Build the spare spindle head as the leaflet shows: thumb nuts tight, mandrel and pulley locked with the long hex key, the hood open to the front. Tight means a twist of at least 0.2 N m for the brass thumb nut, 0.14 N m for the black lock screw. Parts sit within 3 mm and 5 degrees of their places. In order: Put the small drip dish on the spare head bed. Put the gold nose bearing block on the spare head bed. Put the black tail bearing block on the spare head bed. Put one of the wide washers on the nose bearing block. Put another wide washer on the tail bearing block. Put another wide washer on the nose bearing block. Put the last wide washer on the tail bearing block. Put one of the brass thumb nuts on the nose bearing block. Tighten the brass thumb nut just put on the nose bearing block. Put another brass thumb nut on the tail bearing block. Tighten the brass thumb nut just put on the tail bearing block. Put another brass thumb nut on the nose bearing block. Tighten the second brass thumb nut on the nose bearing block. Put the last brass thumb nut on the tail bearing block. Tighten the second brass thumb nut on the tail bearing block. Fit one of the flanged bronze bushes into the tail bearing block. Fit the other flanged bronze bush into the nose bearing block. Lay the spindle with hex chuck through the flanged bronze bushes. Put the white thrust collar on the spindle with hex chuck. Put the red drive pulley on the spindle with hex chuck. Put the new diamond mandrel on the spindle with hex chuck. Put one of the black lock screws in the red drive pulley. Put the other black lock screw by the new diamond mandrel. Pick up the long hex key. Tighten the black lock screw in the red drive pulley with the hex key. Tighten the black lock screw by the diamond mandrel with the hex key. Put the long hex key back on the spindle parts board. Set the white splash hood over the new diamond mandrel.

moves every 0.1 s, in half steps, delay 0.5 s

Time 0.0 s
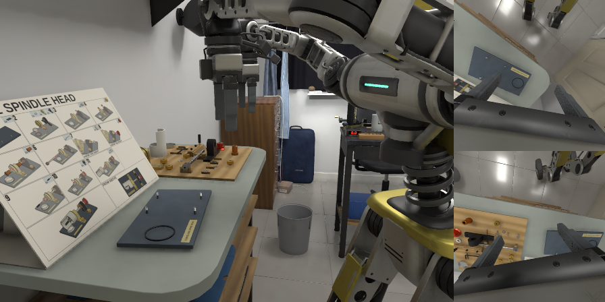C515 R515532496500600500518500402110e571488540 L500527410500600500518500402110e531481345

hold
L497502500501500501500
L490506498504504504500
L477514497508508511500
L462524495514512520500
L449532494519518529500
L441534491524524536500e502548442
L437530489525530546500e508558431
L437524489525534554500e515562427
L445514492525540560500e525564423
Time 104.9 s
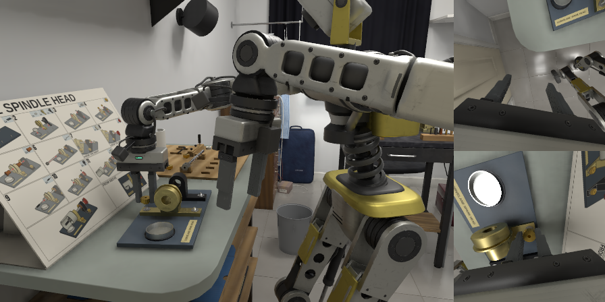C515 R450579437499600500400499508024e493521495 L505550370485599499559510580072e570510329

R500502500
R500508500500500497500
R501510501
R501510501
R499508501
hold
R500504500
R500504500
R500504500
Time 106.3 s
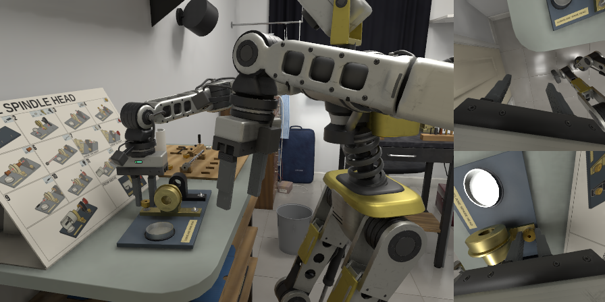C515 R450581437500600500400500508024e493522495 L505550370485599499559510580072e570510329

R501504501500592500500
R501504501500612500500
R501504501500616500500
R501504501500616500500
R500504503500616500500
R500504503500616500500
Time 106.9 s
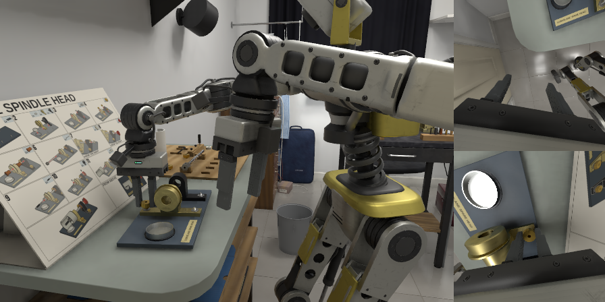C515 R450582437500600500402500520024e493522494 L505550370485599499559510580072e570510329

R500504503501616499500
R500504503501616499500
R500504503500616500500
R500504503501616499500
R500504503501616499500
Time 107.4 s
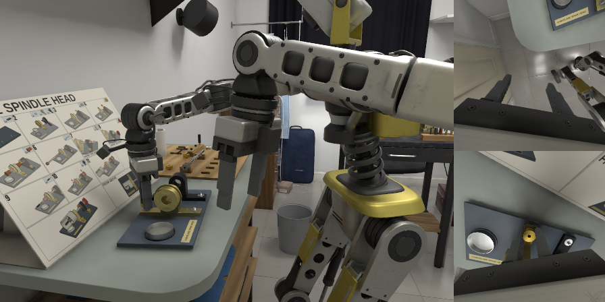C515 R450582437500600500457500590024e493523494 L505550370485599499559510580072e570510329

R500504503501616499500
R501504504501616499500
R501504504501616499500e503514497
R501502504501608499500
R501502504501568499500
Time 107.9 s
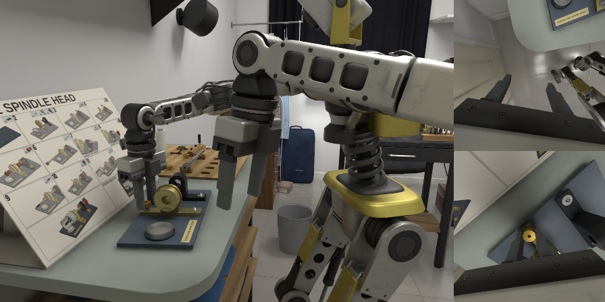C515 R450582436500600500565500576024e494524494 L505550370485599499559510580072e570510329

R501502504501526499500
hold
hold
R500500500500500500500
hold
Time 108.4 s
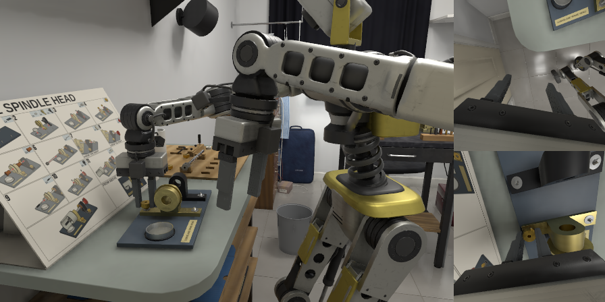C515 R450582436500600500599500484024e494526493 L505550370485599499559510580072e570510329

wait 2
R500502503501454499510
R501502504501404499505
R503502503500384500500
R501500501500382500500
R500500500500380500500
R499500499499380499500
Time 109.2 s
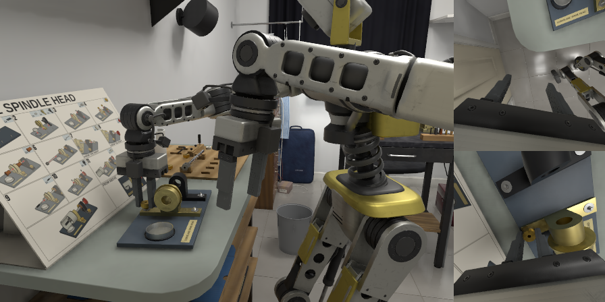C515 R450582436500600500596500473024e494526493 L505550370485599499559510580072e570510329

R500500500500382500500
R500500500500382500500
R500500500500380500500
R500500500500382500500
R500500500500382500500
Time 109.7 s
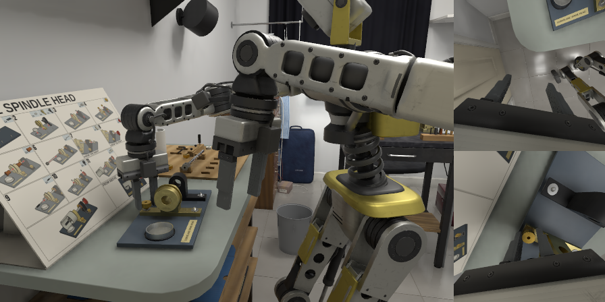C515 R450582437500600501576500565029e494525494 L505550370485599499559510580072e570510329

R499500501500380500500
R500500500499380499500
R501500501500382497500
R500500500500382500500
R500500500500380500500
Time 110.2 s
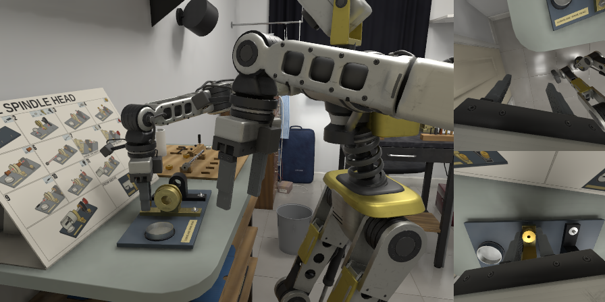C515 R450582437500600500477500597029e493523494 L505550370485599499559510580072e570510329

R500500500500380500500
R500500500500382500500
R500500500499382499500
R500500500499382499500
R500500500500382500500
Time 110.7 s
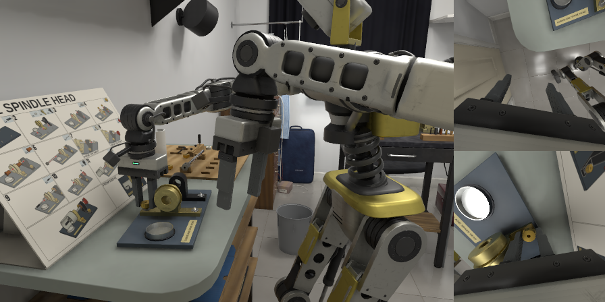C515 R450582437500600500407500536029e493522494 L505550370485599499559510580072e570510329

R501500499500380500500
R501500499500380500500
R500500500500380500500
R499500501500382500500
R499500501500390500500
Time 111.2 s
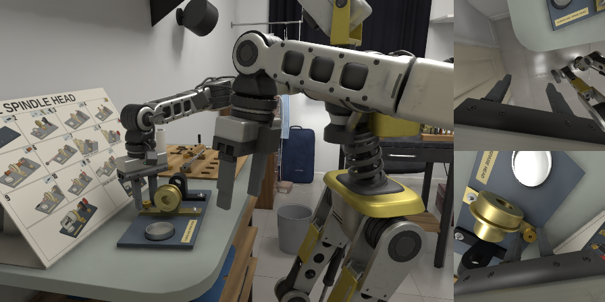C515 R450582437500600500433500426029e493521494 L505550370485599499559510580072e570510329

R500500500500430500500
R500500500500480500488
R500498500500544500500
R499498501500594500500
R499498501500616500500
